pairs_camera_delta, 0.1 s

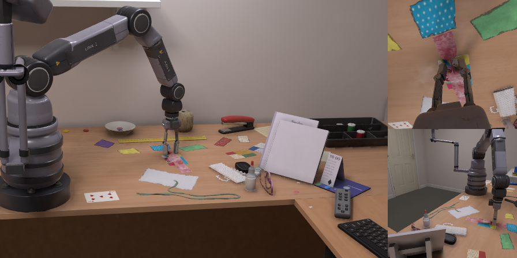R -75 66 2110, -4 94 33, 93 -9 37, 24. Camera 772, 5 -95 -32

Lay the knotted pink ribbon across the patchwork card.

position x=+1 y=-23 z=-8
